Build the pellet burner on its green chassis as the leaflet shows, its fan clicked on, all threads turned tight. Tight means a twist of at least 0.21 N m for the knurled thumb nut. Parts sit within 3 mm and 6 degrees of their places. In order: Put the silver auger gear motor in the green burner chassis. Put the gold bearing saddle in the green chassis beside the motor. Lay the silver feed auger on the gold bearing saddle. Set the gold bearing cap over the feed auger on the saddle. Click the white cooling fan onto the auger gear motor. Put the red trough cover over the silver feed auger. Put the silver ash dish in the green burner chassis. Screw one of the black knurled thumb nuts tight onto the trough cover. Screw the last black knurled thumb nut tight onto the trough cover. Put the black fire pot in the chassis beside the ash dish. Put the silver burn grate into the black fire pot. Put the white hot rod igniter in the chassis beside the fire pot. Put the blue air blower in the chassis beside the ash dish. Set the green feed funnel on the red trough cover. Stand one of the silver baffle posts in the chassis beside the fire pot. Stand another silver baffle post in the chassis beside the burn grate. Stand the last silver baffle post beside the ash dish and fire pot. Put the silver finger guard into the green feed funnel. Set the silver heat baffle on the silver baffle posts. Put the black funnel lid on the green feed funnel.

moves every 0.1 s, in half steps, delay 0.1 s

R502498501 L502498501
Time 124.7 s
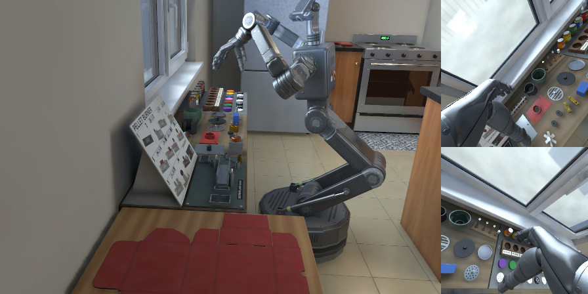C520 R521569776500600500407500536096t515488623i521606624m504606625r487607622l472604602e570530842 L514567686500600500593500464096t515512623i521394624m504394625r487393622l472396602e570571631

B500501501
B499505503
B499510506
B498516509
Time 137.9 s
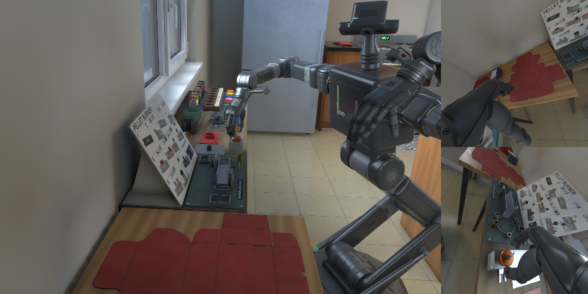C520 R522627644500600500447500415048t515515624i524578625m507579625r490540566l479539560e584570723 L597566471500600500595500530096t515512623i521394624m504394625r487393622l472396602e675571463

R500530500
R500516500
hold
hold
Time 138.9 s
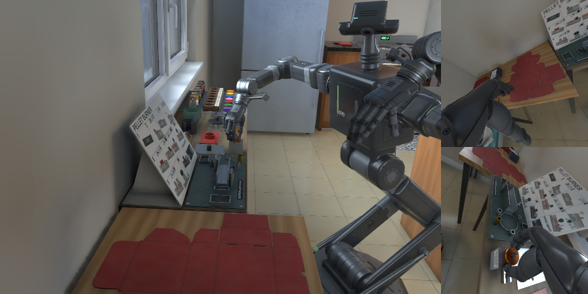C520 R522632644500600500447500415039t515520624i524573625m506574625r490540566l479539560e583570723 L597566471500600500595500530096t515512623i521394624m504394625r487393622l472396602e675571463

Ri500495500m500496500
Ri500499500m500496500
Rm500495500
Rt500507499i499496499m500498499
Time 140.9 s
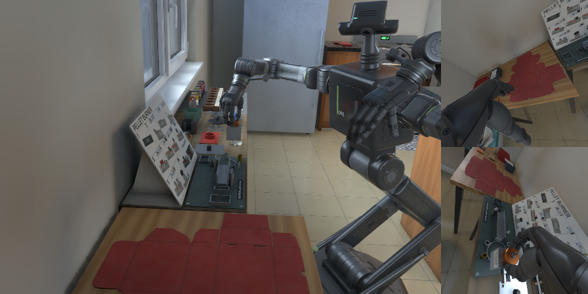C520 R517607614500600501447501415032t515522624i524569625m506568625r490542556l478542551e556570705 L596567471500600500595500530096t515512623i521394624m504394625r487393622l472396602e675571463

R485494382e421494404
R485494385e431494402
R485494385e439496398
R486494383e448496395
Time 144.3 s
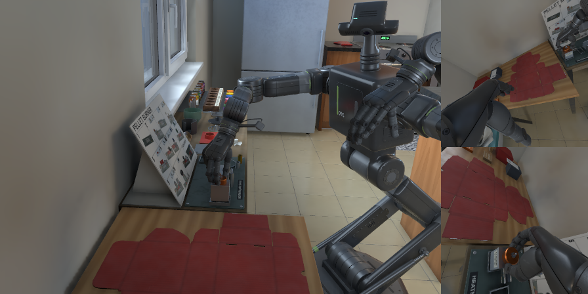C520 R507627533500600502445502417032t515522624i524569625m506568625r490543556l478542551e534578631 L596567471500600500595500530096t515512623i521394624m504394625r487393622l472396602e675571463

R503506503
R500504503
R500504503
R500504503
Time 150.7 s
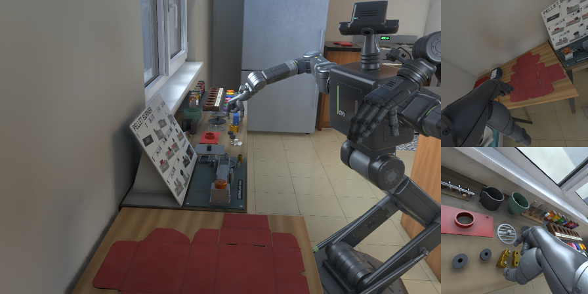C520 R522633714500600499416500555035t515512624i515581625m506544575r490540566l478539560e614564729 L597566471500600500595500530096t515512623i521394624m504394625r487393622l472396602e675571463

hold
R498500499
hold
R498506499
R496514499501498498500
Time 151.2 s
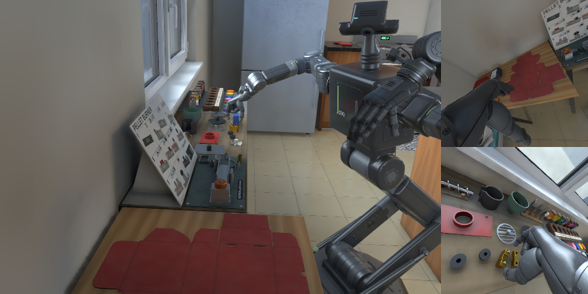C520 R522633714500600500416500555035t515512624i515581625m506544575r490540566l478539560e614564729 L597566471500600500595500530096t515512623i521394624m504394625r487393622l472396602e675571463

R496526499
R496536499
R498538499
R498532499
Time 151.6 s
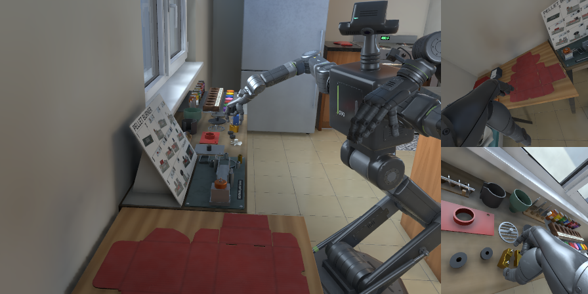C520 R521637714500600500416500554035t515512624i515581625m506544575r490540566l478539560e612564729 L597566471500600500595500530096t515512623i521394624m504394625r487393622l472396602e675571463

R498522499
hold
hold
hold
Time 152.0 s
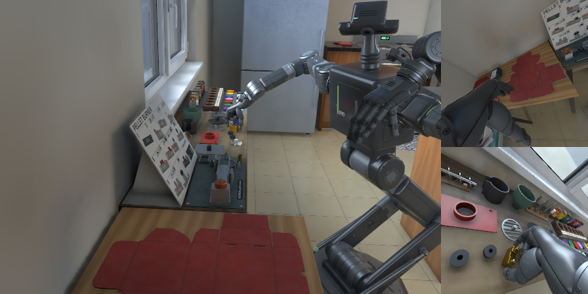C520 R521642714500600500416500554035t515512624i515581625m506544575r490540566l478539560e610565729 L597566471500600500595500530096t515512623i521394624m504394625r487393622l472396602e675571463

hold
hold
hold
R495500496
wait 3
R502500501t500505500i500496500
R502502501t500507500i500495500
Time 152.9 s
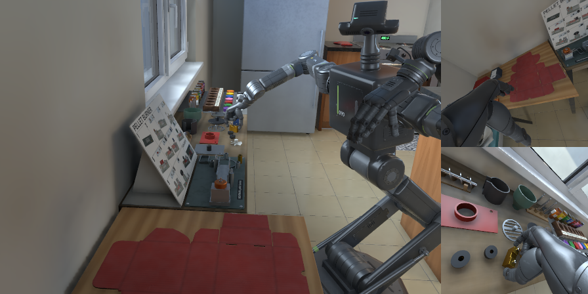C520 R521642714500600500416500554035t515512624i515581625m506544575r490540566l478539560e609565729 L597566471500600500595500530096t515512623i521394624m504394625r487393622l472396602e675571463

R502502501i500495500
Rt500504500i500495500
Rt500499500i500495500
Ri500498500
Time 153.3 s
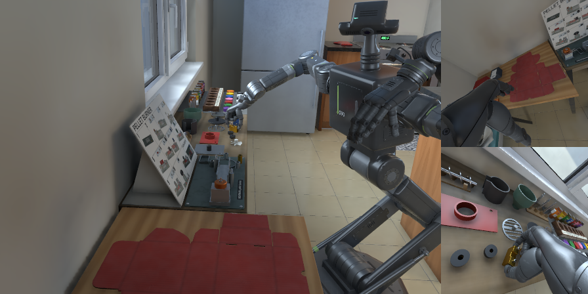C520 R521643714500600500416500554027t515518625i515575626m506544574r490540566l478539560e610565729 L597566471500600500595500530096t515512623i521394624m504394625r487393622l472396602e675571463

Rt501509499i501491499m500500499r500500499l501500499
Rt501519496i502482496m500500497r500500497l501500497
Rt502526493i503475492
Ri503476493m500500497r500500497l501500497
Rt502526493i503474492m500500497r500500497
Rm500500497r500500497l501501498
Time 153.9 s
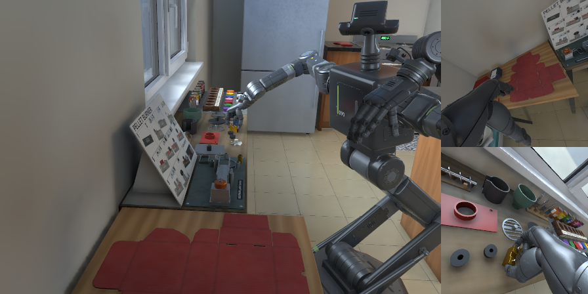C520 R521643714500600500416500554023t515520624i515573625m506544571r490540562l479539556e610565729 L597566471500600500595500530096t515512623i521394624m504394625r487393622l472396602e675571463

Rm500500497r500500497l500500498
R498492499
R498474496m500500497r500501497l500500498
R496450492500498500500
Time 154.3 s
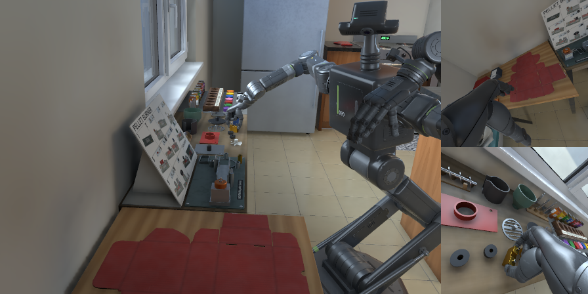C520 R521643714500600500416500554023t515520624i514572625m506544567r490540559l479539554e610565729 L597566471500600500595500530096t515512623i521394624m504394625r487393622l472396602e675571463

R494422482500496500500m500500497l500501498e520502501
R495404469500496500500
R493402444500494500500m500501498r499501499l500501499
R494412421500494500500
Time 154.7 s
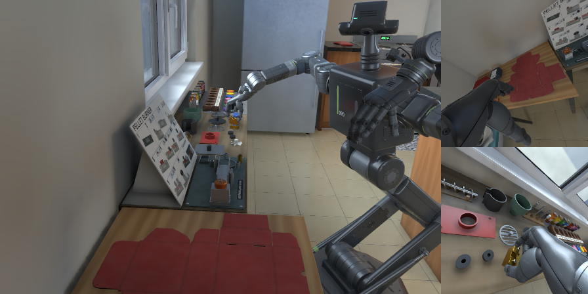C520 R520627710500600500415500552023t515520624i514572625m506544564r490541557l478540552e612565729 L597566471500600500595500530096t515512623i521394624m504394625r487393622l472396602e675571463

R491434403500492500500
R490452392500492500500t501527493r500502499l500501499
R489470383500490497500
R488480382500490497500
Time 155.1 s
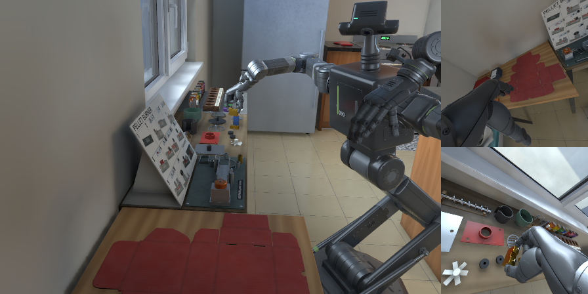C520 R519616693500600500413500548024t515520624i514572625m506545563r490542556l478541551e605566728 L597566471500600500595500530096t515512623i521394624m504394625r487393622l472396602e675571463

R489490380500490500500
R489496380500490500500
R489498380500490500500
R490498379500490500500e389514448
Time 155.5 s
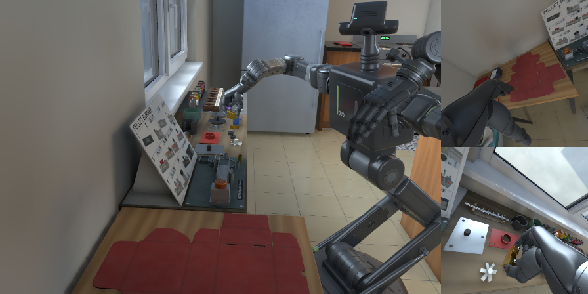C520 R517613667500600501409500542024t514520624i514572625m506545563r490543556l478542550e580570721 L597566471500600500595500530096t515512623i521394624m504394625r487393622l472396602e675571463

R490498382500490500500
R489498380500488500500
R489500380498488499500
R490498379498488499500
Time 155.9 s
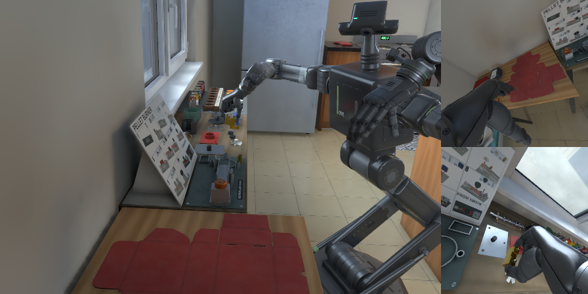C520 R515613646500600501407500536024t514520624i514572625m506545563r490543556l478542550e564572712 L597566471500600500595500530096t515512623i521394624m504394625r487393622l472396602e675571463

R490498382500490500500e414504406
R490498382500490500500e422502400
R492498383499488502500e433502396
R493498381499488502500e442504395
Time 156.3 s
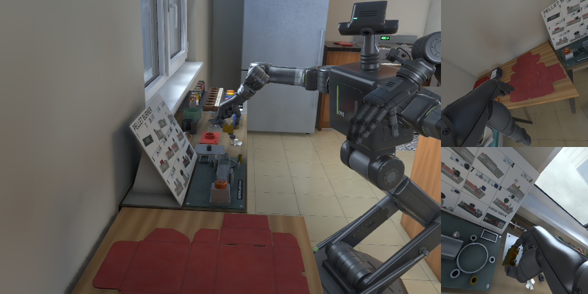C520 R513613622501600501404500529024t514520624i514572625m506545563r490543556l478542550e547573693 L597567471500600500595500530096t515512623i521394624m504394625r487393622l472396602e675571463

R490498382499488502500e450502392
R490496382498490499500e459486391
R491498384498490499500e467474393
R492496383499490502500e476476390
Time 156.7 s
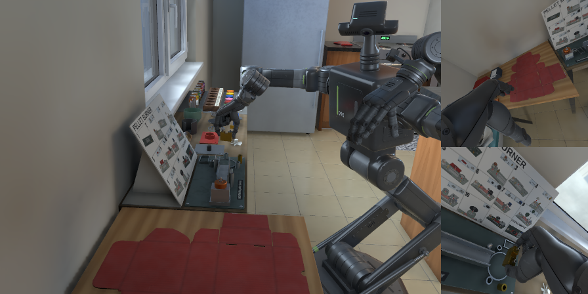C520 R511614599501600501402501521024t514520624i514572625m506545563r490543556l478542550e536573672 L596567471500600500595500530096t515512623i521394624m504394625r487393622l472396602e675571463

R492498383499490502500e483490391
R492496383499490502500e490496392
R492498383499490502500e497498392
R492502389499490502500e504500393
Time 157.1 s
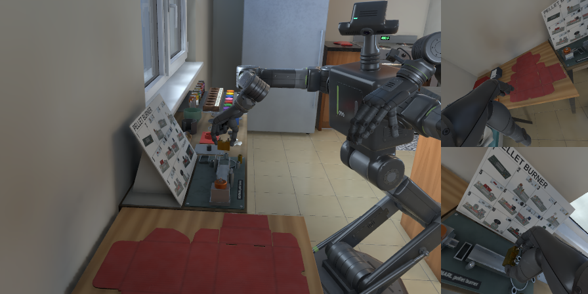C520 R509614572501600501401501514024t514520624i514572625m506545563r490543556l478542550e532570645 L596567471500600500595500530096t515512623i521394624m504394625r487393622l472396602e675571463

R493524400497492500500e509510406
R495552420498494499500
R497582451500494500500
R499594476499494502500
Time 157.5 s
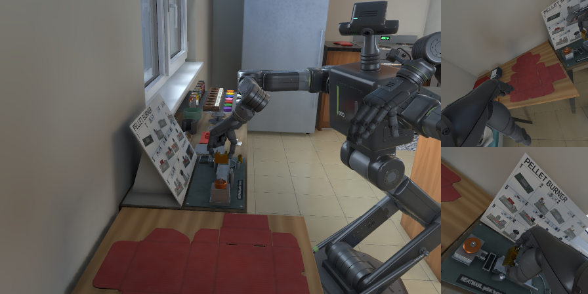C520 R507621553501600501400501509024t514520624i514572625m506545563r490543556l478542550e534574629 L597567470500600500595500530096t515512623i521394624m504394625r487393622l472396602e675571463

R500586494
R502562501497498500500
R502530504
R502510504
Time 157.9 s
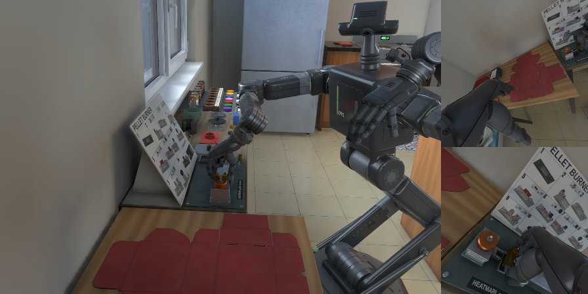C520 R507636551501600500400501506024t514520624i514572625m506545563r490543556l478542550e535582629 L596567471500600500595500530096t515512623i521394624m504394625r487393622l472396602e675571463

hold
hold
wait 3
R502494504
R503494505
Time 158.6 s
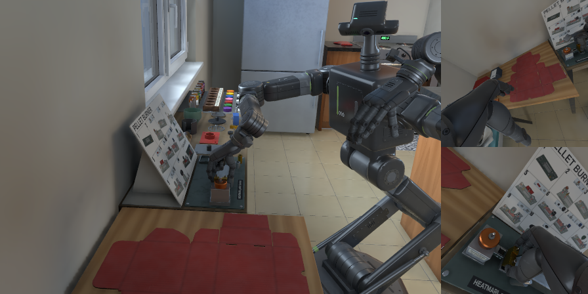C520 R507637551501600500400501506024t514520624i514572625m506545563r490543556l478542550e535582629 L596567471500600500595500530096t515512623i521394624m504394625r487393622l472396602e675571463

hold
hold
hold
R503498503502498501500
R506500502
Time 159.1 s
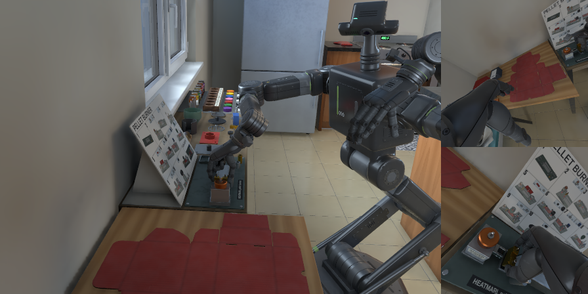C520 R507637551501600500400501506024t514520624i514572625m506545563r490543556l478542550e535582630 L596567471500600500595500530096t515512623i521394624m504394625r487393622l472396602e675571463

R507504504500496500500
R505506504
R502508504
R502508501t501527493
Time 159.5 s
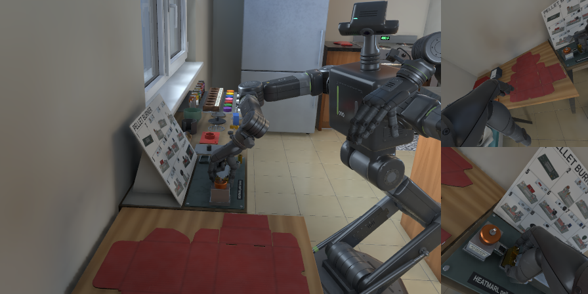C520 R508638552501600500400501504024t514520624i514572625m506545563r490543556l478542550e535583630 L596567471500600500595500530096t515512623i521394624m504394625r487393622l472396602e675571463

R502510501
R502510501
R500508503
R500508503
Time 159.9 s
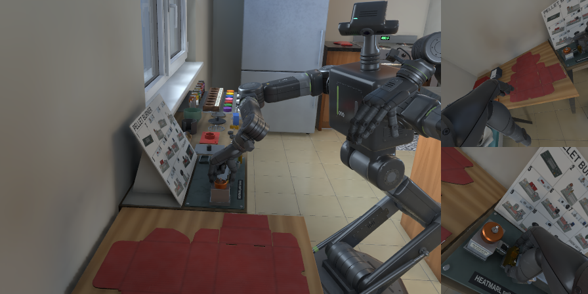C520 R508641552501600500400501504024t513520624i514572625m506545563r490543556l478542550e535585630 L596567471500600500595500530096t515512623i521394624m504394625r487393622l472396602e675571463

R500506503
hold
hold
hold
Rt501515497i503486497
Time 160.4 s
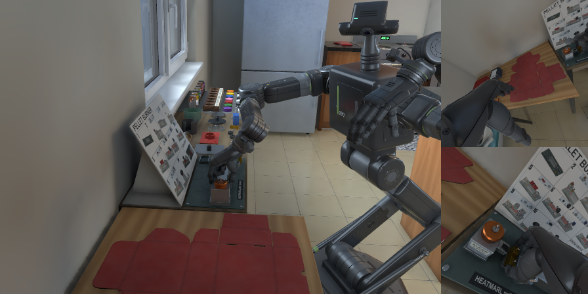C520 R508642552501600500400501504024t513519624i515573625m506545563r490543556l478542550e535585630 L597567471500600500595500530096t515512623i521394624m504394625r487393622l472396602e675571463

Rt500501500i500499500
Rt500499500i500501500
R502498501t500499500i499501500
R503486503t500499500i500501500
R503472503t500498500i500502500
R500454503t501494500i501507500m500499504r500499502l500499501
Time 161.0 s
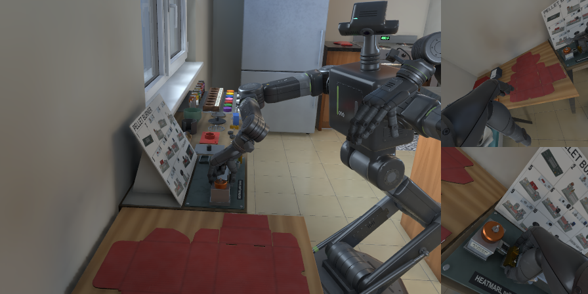C520 R508640552501600500400501504028t513517624i514575625m506545563r490543556l478542550e535585630 L596567471500600500595500530096t515512623i521394624m504394625r487393622l472396602e675571463

R500444503m500500506r500498506l501498505
R502456501t501497500i500504500m500500506r500499504l501499504
R502482501i500501500m500500506r500497504l500500504
Rt501500500m500499505r500498504l500499504
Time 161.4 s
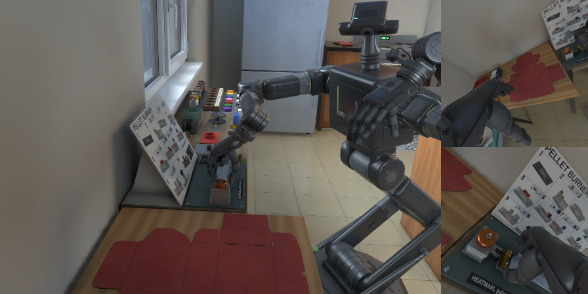C520 R508632552501600500400501504036t514512624i514582625m506544569r490542561l478540555e535581630 L597567471500600500595500530096t515512623i521394624m504394625r487393622l472396602e675571463

Rl501499504
Rm500500502r500500502
R502482504500506500500t500495500i500505500r500500502
R499456507500516500500t500489500i500511500r500501501l500500501
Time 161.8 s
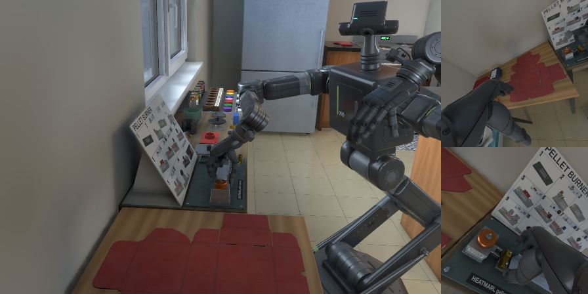C520 R508632552501600500400501505037t515511624i515583625m506544574r490539565l479539559e535581630 L596567471500600500595500530096t515512623i521394624m504394625r487393622l472396602e675571463

R493428520500532500500t500486500i500514500r500501501
R485410542500548500500e497450495
R476410566500560500500e495430506
R467426585500566500500e494418519
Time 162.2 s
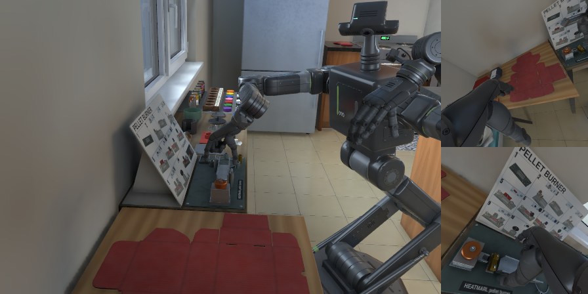C520 R506618557501600500404501528057t515498624i514596625m506544574r490540566l479539560e534575629 L596567470500600500595500530096t515512623i521394624m504394625r487393622l472396602e675571463

R464450595500568500500e498422524
R461468598502570501500e501430527
R461480598502568501500e504438527
R461490601500568500500e503446524
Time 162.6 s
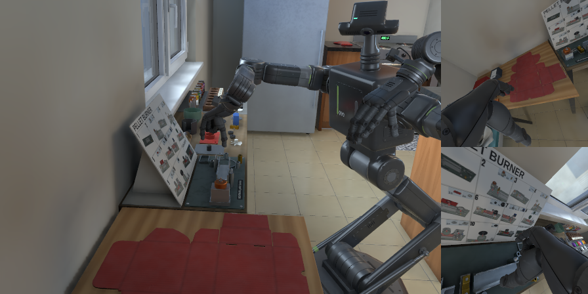C520 R499610575500600500427500569058t515497624i514597625m506544574r490540566l479539560e534560634 L596567471500600500595500530096t515512623i521394624m504394625r487393622l472396602e675571463

R460492603500568500500e506450526
R459496610500570500500e506456526
R455496614500566500500e505468531
R452496624500564500500e499490538
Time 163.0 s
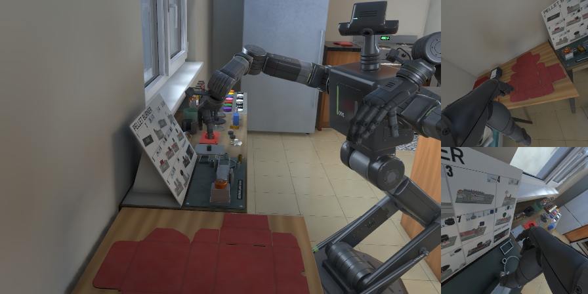C520 R490609598500600499472500596058t515497624i514597625m506544574r490540566l479539560e535549642 L596567471500600500595500530096t515512623i521394624m504394625r487393622l472396602e675571463

R448496632501558498500e498508548
R447498636501548498500e497514550
R446498638502534501500e499512554
R447500639502522501500e502510557
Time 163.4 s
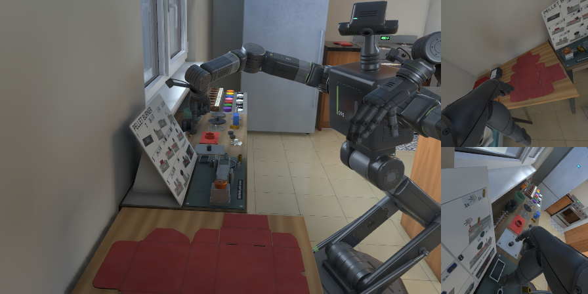C520 R480608621500600500503500600058t515497624i514597625m506544574r490540566l479539560e534550649 L596567471500600500595500530096t515512623i521394624m504394625r487393622l472396602e675571463

R447498636e503510555
R447498636e506508552
R451514626502496501500e505516546
R457542613502492501500e502528538
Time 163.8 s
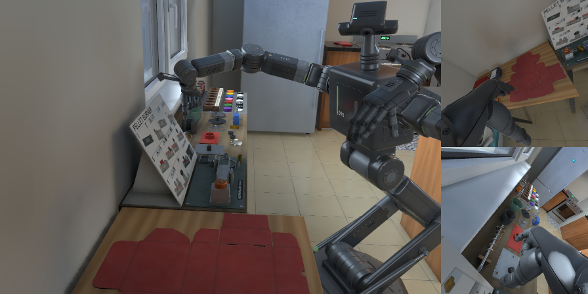C520 R470608648500600500510500600058t515497624i514597625m506544574r490540566l479539560e535552660 L596567471500600500595500530096t515512623i521394624m504394625r487393622l472396602e675571463

R467576585502488501500e498538527
R480602551500488500500
R492606522500488500500
R499588507500492500500
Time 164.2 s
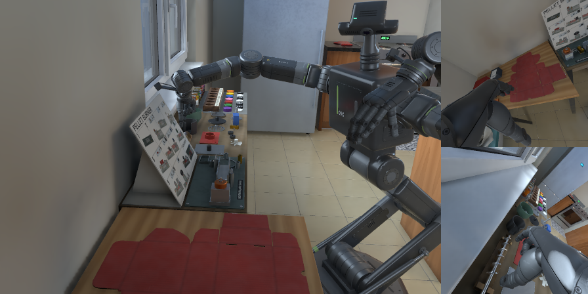C520 R464624662501600500503500600058t515497624i514597625m506544574r490540566l479539560e535559666 L596567471500600500595500530096t515512623i521394624m504394625r487393622l472396602e675571463

R500556500500494503500
R500526500
hold
hold
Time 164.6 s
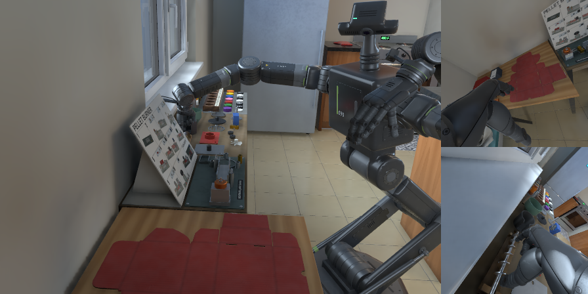C520 R463634663500600501499499600058t515497624i514597625m506544574r490540566l479539560e534566666 L596567471500600500595500530096t515512623i521394624m504394625r487393622l472396602e675571463

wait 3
R503498500
hold
hold
R502498501
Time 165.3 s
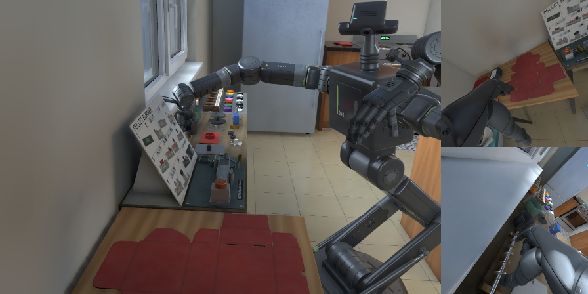C520 R464635663500600501499499600058t515497624i514597625m506544574r490540566l479539560e534566666 L596567471500600500595500530096t515512623i521394624m504394625r487393622l472396602e675571463

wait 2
R505508504
R508518506498500499500
R508526506
R505526504
R502518501
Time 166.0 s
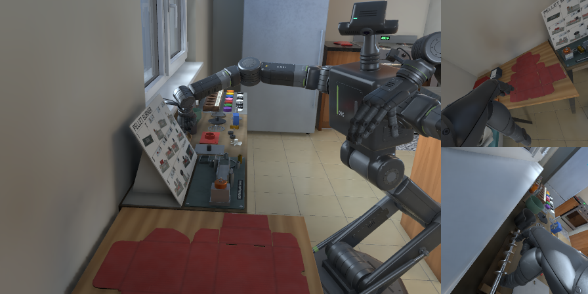C520 R464638663500600500499500600058t515497624i514597625m506544574r490540566l479539560e535567667 L596567471500600500595500530096t515512623i521394624m504394625r487393622l472396602e675571463

hold
hold
hold
Rt500503500i500497500
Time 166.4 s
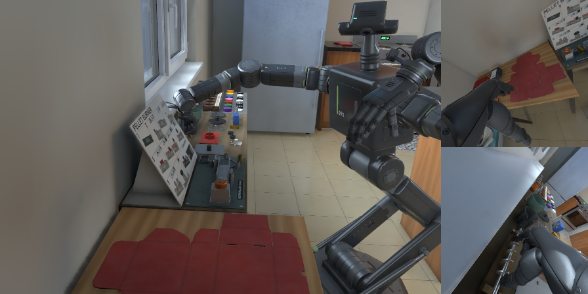C520 R464640663500600500499500600058t515497624i514597625m506544574r490540566l479539560e534569666 L596567471500600500595500530096t515512623i521394624m504394625r487393622l472396602e675571463

R502500501t500505500i500495500
Rt500505500i500495500
Rt500506500i500495500
Rt500506500i500494500
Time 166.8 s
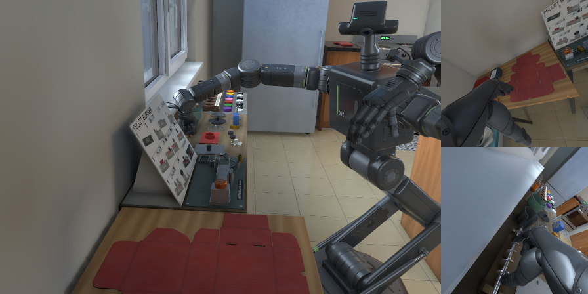C520 R464640663500600500499500600053t515500624i515593625m506544574r490540566l479539560e534569666 L596567471500600500595500530096t515512623i521394624m504394625r487393622l472396602e675571463

Rt500506500i500499500
R500500503t501506500
Ri501493501
Rt501512500i501484500m500500497r500500498l500500498
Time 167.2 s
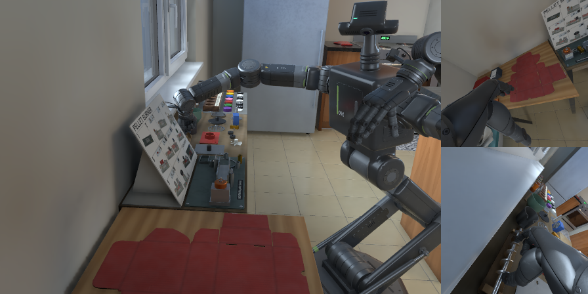C520 R465640663500600500499500600048t514504624i514592625m506544574r490540566l479539560e535569667 L596567471500600500595500530096t515512623i521394624m504394625r487393622l472396602e675571463

Rt502520499i502477499r500500497l501500497
Rt501522499i501477499m500500497r500500497
Rt502524499i501477499m500500497r500500497l501501497
Rm500500497r500500497
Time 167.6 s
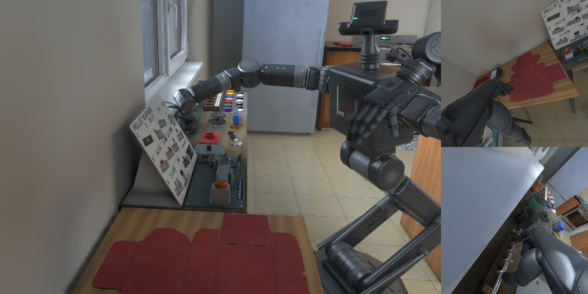C520 R464640663500600500499500600046t514505624i515588625m506544571r490540563l479539557e534569667 L596567471500600500595500530096t515512623i521394624m504394625r487393622l472396602e675571463

Rm500500497r500500497l500500498
Rm500500497r500500497l500500498
R502490501
R502470501m500500497r500501497l500501498
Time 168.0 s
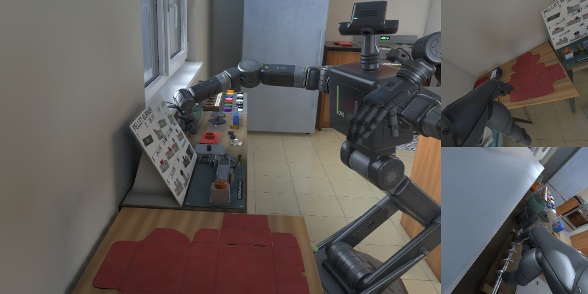C520 R464640663500600500499500600045t514506624i515588625m506544567r490540559l479540554e535568667 L596567471500600500595500530096t515512623i521394624m504394625r487393622l472396602e675571463

R504438501e505460512
R513408500
R522390495t501522498m500501498r499501499l500501499
R530384489
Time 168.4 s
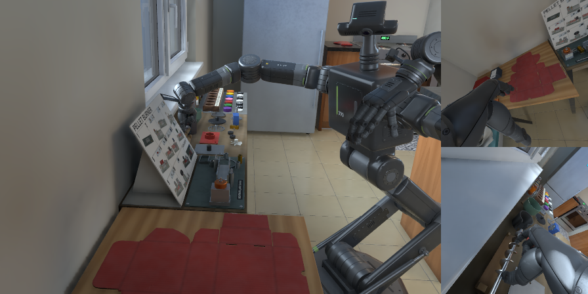C520 R465631663500600500499500600045t515506624i515589625m506544564r490541557l478541552e535562669 L596567471500600500595500530096t515512623i521394624m504394625r487393622l472396602e675571463

R534388479e517442520
R537394466r500502499e516442509
R543410447e511450496
R547430427e506460481
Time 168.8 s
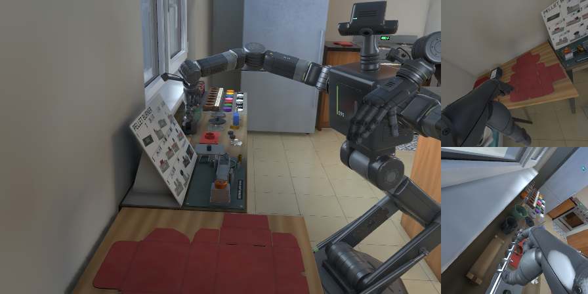C520 R472607658500600500499500600046t515506624i515589625m506545563r490543556l478542551e539548673 L596567471500600500595500530096t515512623i521394624m504394625r487393622l472396602e675571463

R547454408e499472467
R546478397e496470449
R545492391e494474439
R547498393e496472434
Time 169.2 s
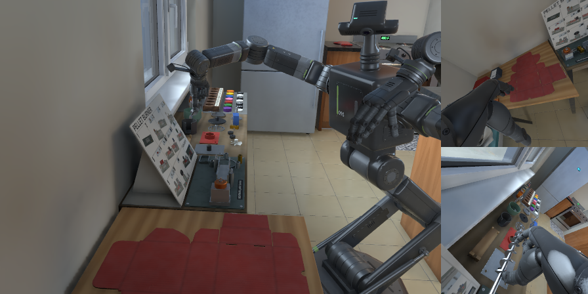C520 R480599642500600500499500600046t515506624i515589625m506545563r490543556l478542551e539544668 L596567471500600500595500530096t515512623i521394624m504394625r487393622l472396602e675571463

R545498394498498499500e497476432
R545496394e497482426
R544498393e501484419
R545498391e506482413
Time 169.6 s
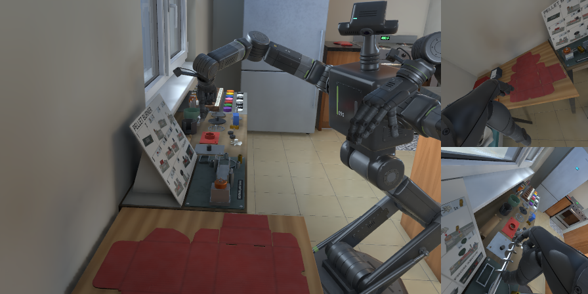C520 R490599617500600500499500600046t515506624i515589625m506545563r490543556l478542551e538538650 L596567471500600500595500530096t515512623i521394624m504394625r487393622l472396602e675571463

R544498393e507490414
R545500394e508502417
R545508394e507514414
R544520396e510522408
